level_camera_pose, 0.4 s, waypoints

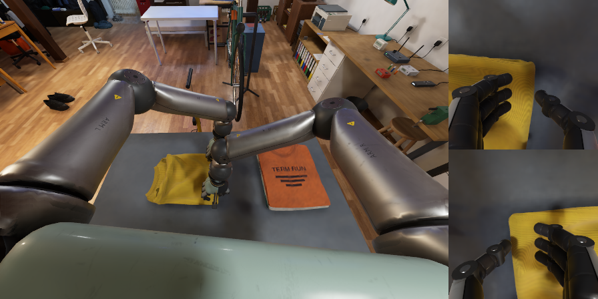R -44 675 229, -14 99 -2, -99 -14 0, 32, tips 0 -25 145, 23 24 146, 0 24 147, -23 23 147. L -38 671 420, -14 99 0, 99 14 -2, 31, tips 0 25 145, 23 -24 147, 0 -24 147, -23 -24 147. Base. Head 5 55. Camera 736, 0 82 57, 100 0 0
R489669307486599498401486500032t500500500i500500500m500500500r500500500 L491668355486599500599514498031t500500500i500500500m500500500r500500500 B500500500 E500500

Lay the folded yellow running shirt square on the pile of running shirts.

R490676307483599499401483500032 L490676355483599500599517498032i500501500m500501500
